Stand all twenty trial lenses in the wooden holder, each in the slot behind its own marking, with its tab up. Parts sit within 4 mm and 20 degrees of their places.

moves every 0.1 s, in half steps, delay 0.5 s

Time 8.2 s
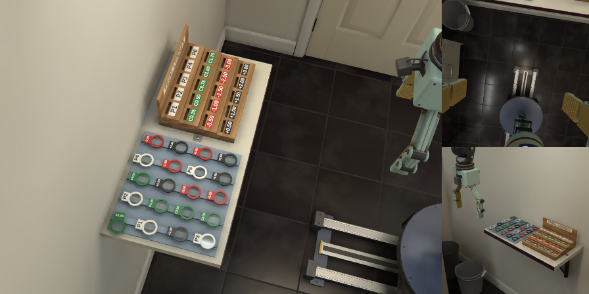C561 R606711378500600500524500597176e702557379

hold
B505500500
B517500500
B532500501
B543500501
B546500501
B542499500
B531499500
B515500500
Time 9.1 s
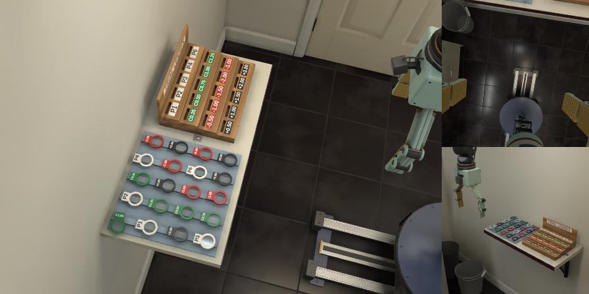C561 R602710379499600500524500597176e700557380

hold
hold
hold
hold
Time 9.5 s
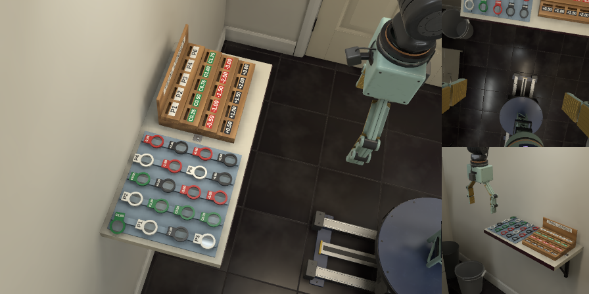C561 R583711384500600500524500597176e681557385

hold
hold
R479504508500500500460
R454510517500502500460
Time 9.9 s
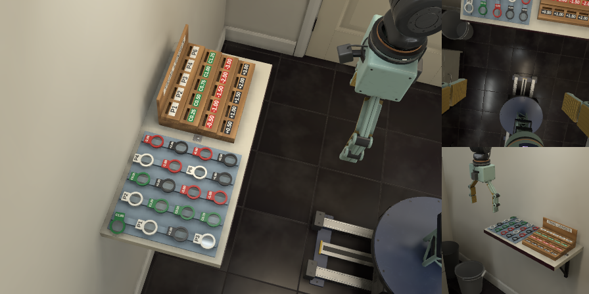C561 R582711384500600500524500597176e677557386

R431520524499502498460
R419528528499502498460
R411536533502502499460
R407542536503500501460
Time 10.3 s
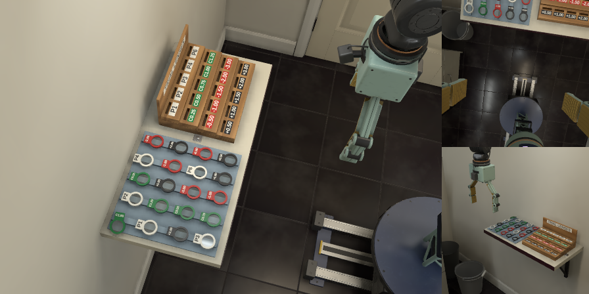C561 R581711384500600500524500597176e677557385

R406544534501500502460
R406546534501502502460
R408548533502502503460
R408550533500500504460
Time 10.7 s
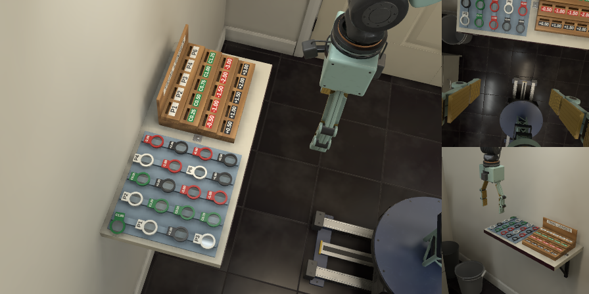C561 R566715390502600499526500597129e664562388

R411550533501500506470
R409552535
R410552532
R411552533501498506500
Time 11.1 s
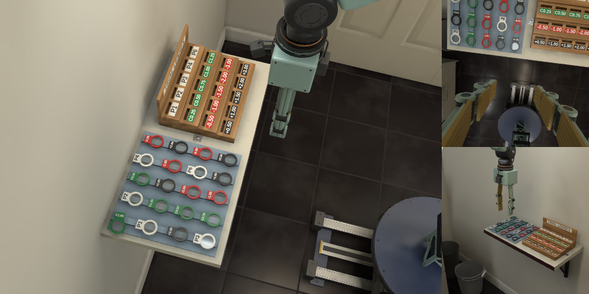C561 R545725397504600499526499596071e642573391

R419546528
R431536524502498508500
R447526520
R464518514
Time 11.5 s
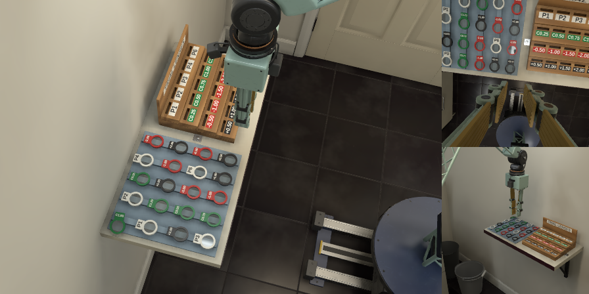C561 R526736404504600499526500596034e624587395

R481510507501500506500
hold
hold
hold
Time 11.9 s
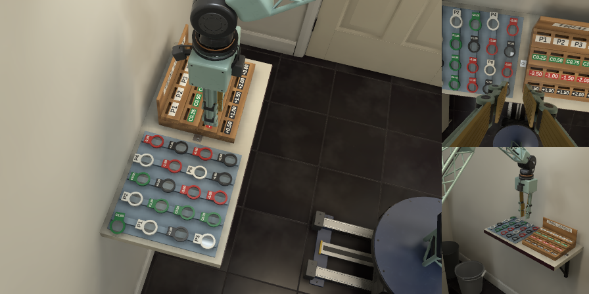C561 R509745410503600500525500597034e610601399

hold
hold
R492512486499500498500
R482528469498498497500
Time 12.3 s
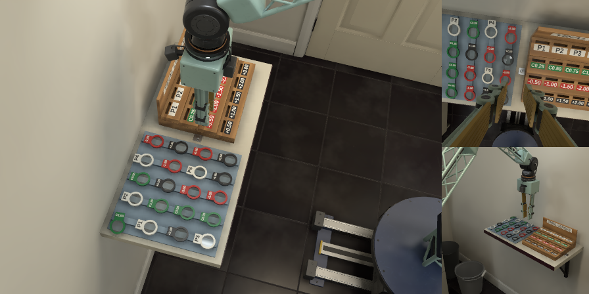C561 R506747412501600500525500597034e607604400

R473548453499498494500
R473558446498498492500
R469568442498498492500
R471574445498500492500
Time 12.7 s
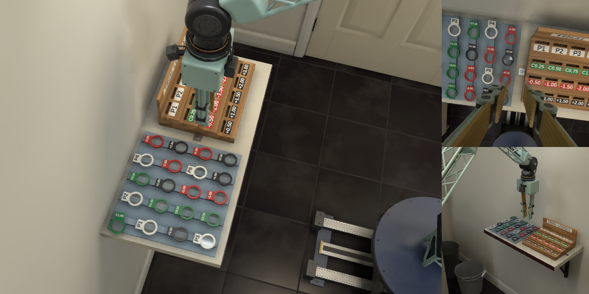C561 R506747411500600500525500597034e607604400

R477574456497500495500
R484568468497502495500
R490552483497502495500
R493540492498502497500
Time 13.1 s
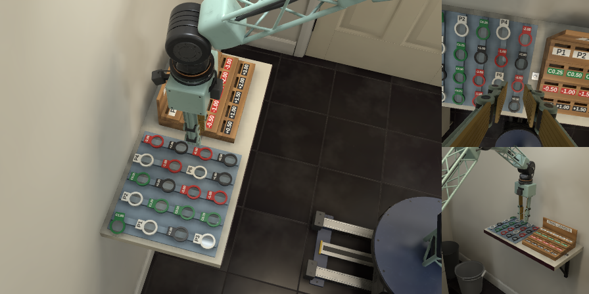C561 R500758401506600499523500597034e599613396

R499520498
hold
hold
hold
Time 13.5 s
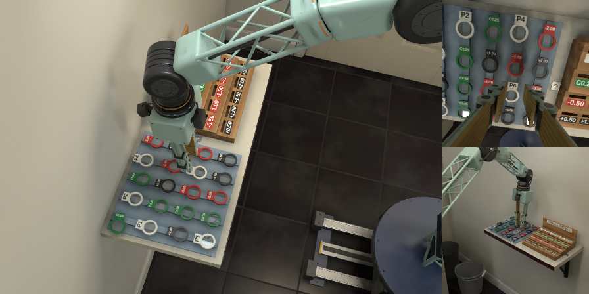C561 R496773392513599498524499597034e588629391

R502512499
R502522499
R499528498
R499522498
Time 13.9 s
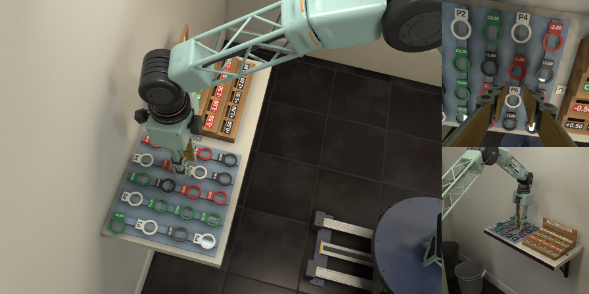C561 R495776391514599497525500597034e585634391

R500514500
R503510501
hold
hold
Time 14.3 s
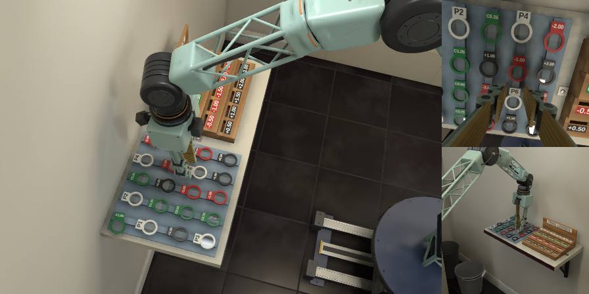C561 R495780391513599497525500597034e585634391

hold
R497500499500500500479
hold
R500500500
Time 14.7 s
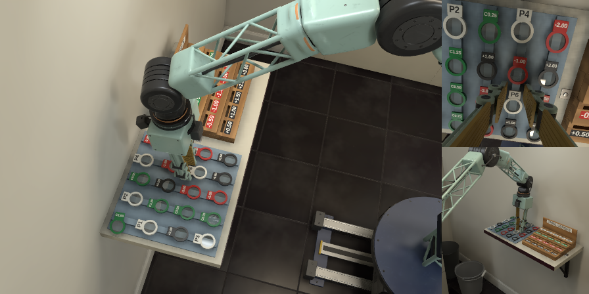C561 R495783391514599497525500597034e584636391

hold
hold
hold
hold
hold
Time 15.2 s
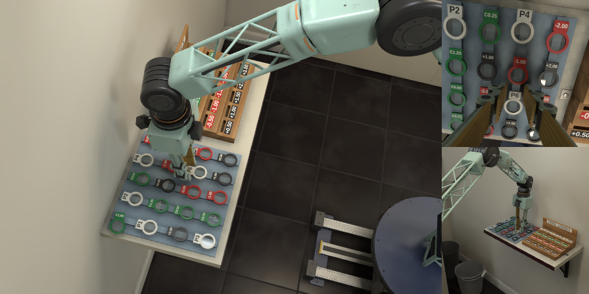C561 R495783391513599497525500597030e584637391

R505482501501498509500
R513460506502496520500
R521440520505496529500
R521436536506496534500
R521440555506498534500
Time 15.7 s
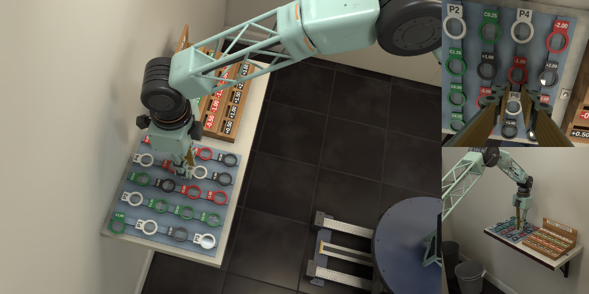C561 R495783391513599497525500597023e584636391

R518446571507500535500
R516458579508500534500
R513464582508502534500
R510472585508502534500
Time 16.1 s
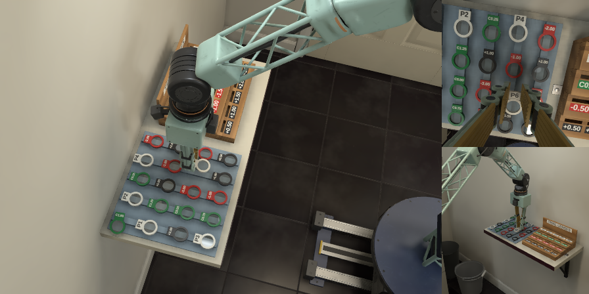C561 R498774394497600499522501598023e593622391

R507478588508502534500
R506482589509502536500
R506486589509502536500
R503488593509500536500
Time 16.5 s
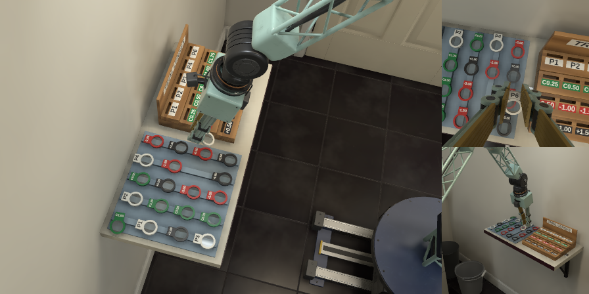C561 R502763410470595504521503598023e609601397

R504492597509502536500
R500498591509504536500
R498500592510506538500
R496504593510504538500
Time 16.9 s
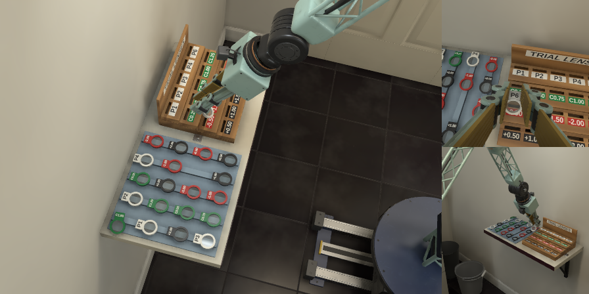C561 R504759428446583510522503598023e618593406

R495506591511504540500
R493510592511506540500
R490514589511506540500
R486518582513504539500
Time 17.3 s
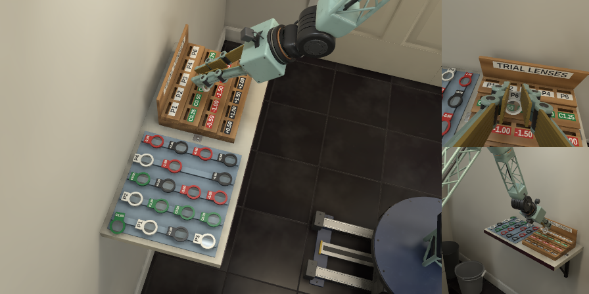C561 R504757448426566515522502598023e619595418

R483522570511502540500
R483522550510502533500
R483522531508502525500
R489516513505500516500
